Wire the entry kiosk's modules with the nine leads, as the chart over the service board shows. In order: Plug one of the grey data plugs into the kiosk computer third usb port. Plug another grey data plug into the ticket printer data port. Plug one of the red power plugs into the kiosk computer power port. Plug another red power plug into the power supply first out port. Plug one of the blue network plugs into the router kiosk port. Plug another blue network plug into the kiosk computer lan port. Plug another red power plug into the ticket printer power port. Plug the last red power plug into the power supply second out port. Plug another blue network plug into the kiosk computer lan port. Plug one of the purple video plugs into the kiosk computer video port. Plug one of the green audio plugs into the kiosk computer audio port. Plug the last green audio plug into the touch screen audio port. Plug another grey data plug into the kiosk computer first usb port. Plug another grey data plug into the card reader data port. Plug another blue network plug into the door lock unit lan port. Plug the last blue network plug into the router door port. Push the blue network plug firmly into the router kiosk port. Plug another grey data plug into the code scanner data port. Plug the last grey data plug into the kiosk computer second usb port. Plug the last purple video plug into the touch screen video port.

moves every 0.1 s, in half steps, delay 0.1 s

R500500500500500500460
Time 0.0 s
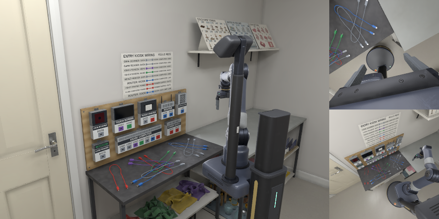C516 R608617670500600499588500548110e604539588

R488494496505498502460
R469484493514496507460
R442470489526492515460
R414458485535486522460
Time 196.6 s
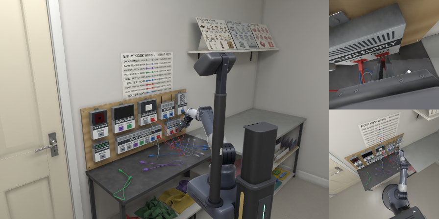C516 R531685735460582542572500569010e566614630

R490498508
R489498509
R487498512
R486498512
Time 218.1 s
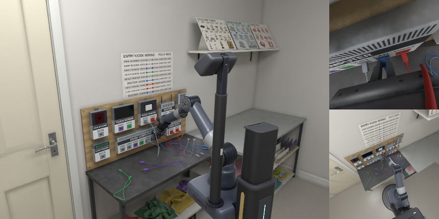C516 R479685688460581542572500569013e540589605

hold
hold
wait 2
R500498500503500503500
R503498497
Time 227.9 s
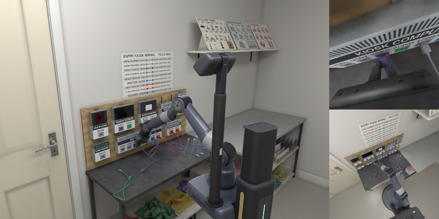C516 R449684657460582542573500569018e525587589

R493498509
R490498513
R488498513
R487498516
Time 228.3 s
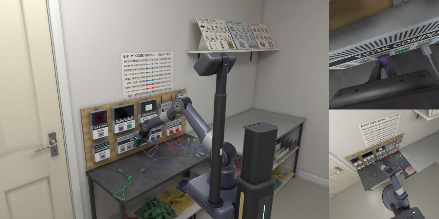C516 R448684658461582541573500569018e524588590

R488498513
R485498517
R482498520
R501500502501500502500
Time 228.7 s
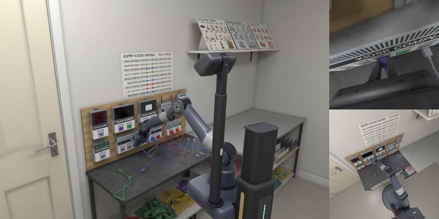C516 R447684659462583541573500569018e524589590

R501500502503500503500
hold
hold
hold
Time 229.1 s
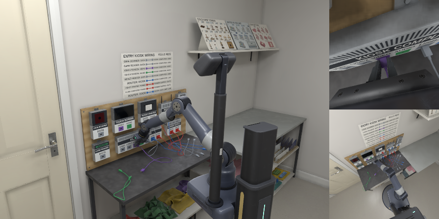C516 R447684659461582542573500569018e524588590

hold
R501498502502498504500
R504498498
hold
R504498498502500499500
hold
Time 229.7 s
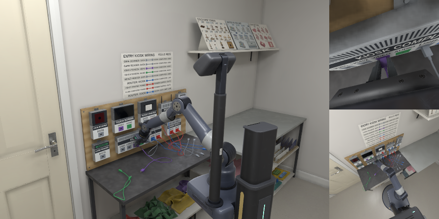C516 R447684659460581542572500569018e524588590

hold
hold
hold
R504498498500500500511
hold
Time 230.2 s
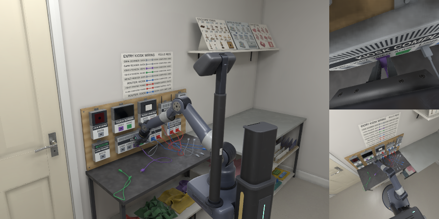C516 R447684659460581542572500569020e524588590

hold
hold
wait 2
R518492482493500494500
R537488463487500490500
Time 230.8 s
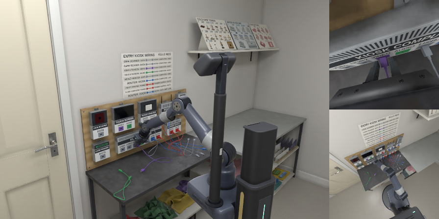C516 R448685658461582542572499569029e525587589

R559482439484500487500
R578484421482500483500
R587488411487500488500
R589494410493500492500
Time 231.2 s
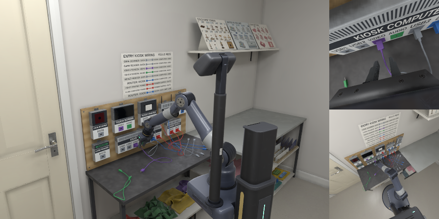C516 R461681644469590532572500569029e533576581

R590498407496500495500
R582500404497498497500
R555500396
R519500388
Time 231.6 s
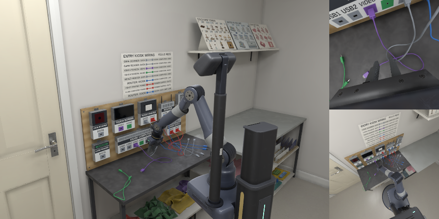C516 R479681623472591529572500569029e544565570

R473502392500498500500
R435502399502498504500
R414502412504498505500
R407502415504498505500
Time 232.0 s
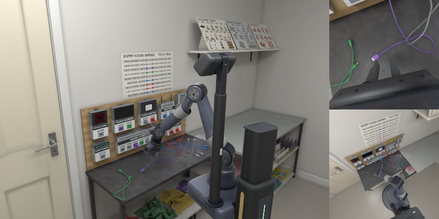C516 R471681601470590530571500570029e539565560

R400504424504498505500
R398510440502498506500
R397524479502498506500
R399538524502498506500
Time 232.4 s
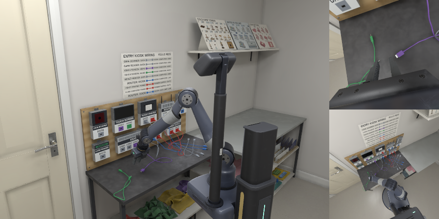C516 R448683587467588533570500571029e525573556

R410546556502498506500
R423546570
R446536563
R464524545503500501500
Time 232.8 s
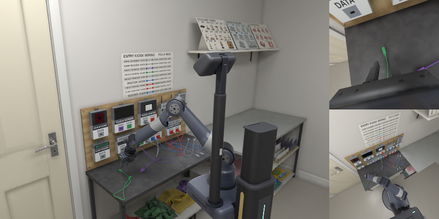C516 R430693598465587534570500572029e511587563

R482510525
R495500509501500502500
hold
hold
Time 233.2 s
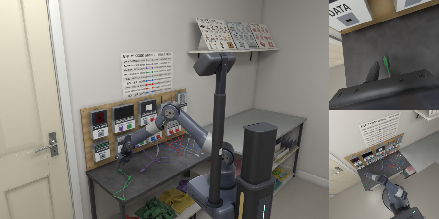C516 R426696603465587535570500571029e510590564

hold
R501510502501498502500
R502524504501496502500
R500536504500496500500
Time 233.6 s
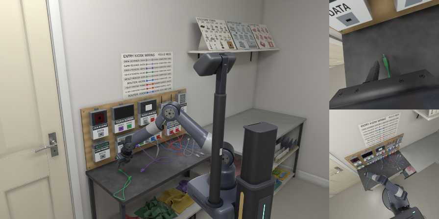C516 R426698603464587534569500572029e509591565

R498536505
R499528503500498500500
R501514502
R503506501
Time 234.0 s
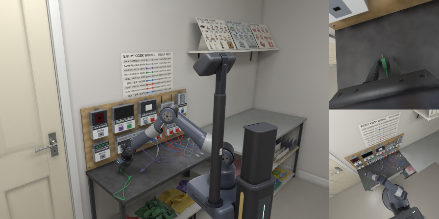C516 R425705604463587534568500574029e506595566

hold
hold
R502498499500500500470
hold
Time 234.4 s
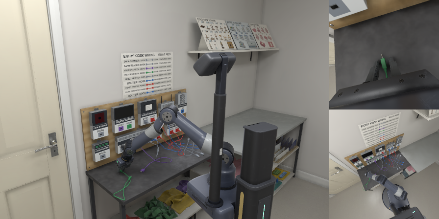C516 R426705604463587534568500574027e506595567

hold
hold
hold
hold
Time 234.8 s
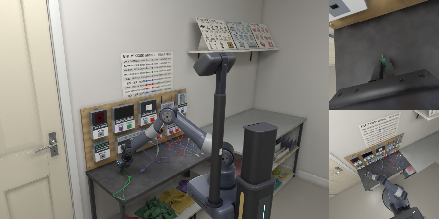C516 R426705604463587534568500574010e506595566

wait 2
R509476494
R517456484
R541448457
R566454434
R585454422
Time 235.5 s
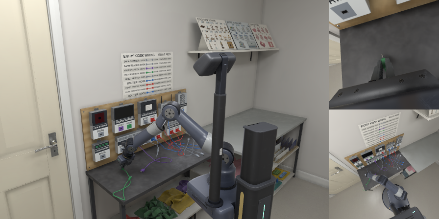C516 R432697598463587534568500574010e514584561

R592458430500502500500
R602460465
R609462508500504500500
R605464550
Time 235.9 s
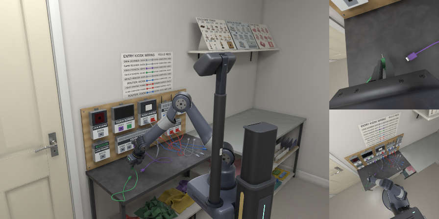C516 R452688587463586534568501573010e529570556

R598470577502504499500
R594472589502504499500
R592472588503504501500
R590472589503504501500
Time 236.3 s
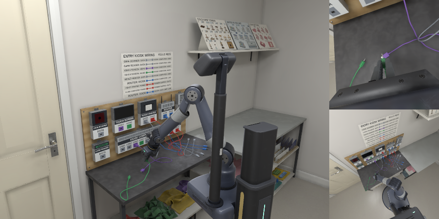C516 R473681602463586536570501571010e544563561

R586472590502504499500
R571476601502504499500
R547482610
R500494612500502500500
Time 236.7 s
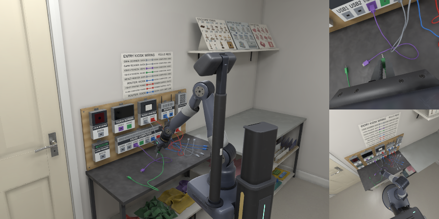C516 R490676623463585537572500569010e553561567

R458506608
R429516602
R417520592503500501500
R415524589
